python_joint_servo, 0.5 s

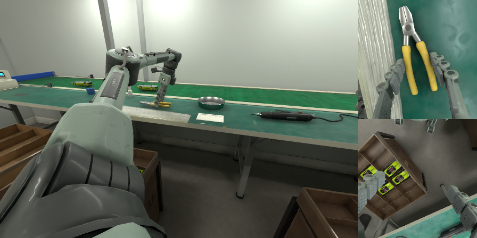R joints 133 7 -100 76 133 -97 68, 476 69 951, 0 0 -100, 0 100 0, 116. L joints -45 112 32 40 92 -96 -80, 394 805 782, -25 23 -94, 69 73 0, 53. Torso joints 145. Camera 113 81 1038, 44 79 -42, 87 -49 0
right.servo_j([2.326, 0.119, -1.746, 1.321, 2.314, -1.693, 1.180])
right.gripper.move(0.116)
left.servo_j([-0.780, 1.953, 0.556, 0.704, 1.599, -1.676, -1.402])
left.gripper.move(0.053)
torso.move(0.145)

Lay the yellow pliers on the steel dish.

right.servo_j([2.326, 0.119, -1.746, 1.322, 2.314, -1.692, 1.180])
left.servo_j([-0.757, 1.994, 0.559, 0.647, 1.597, -1.723, -1.445])
left.gripper.move(0.031)
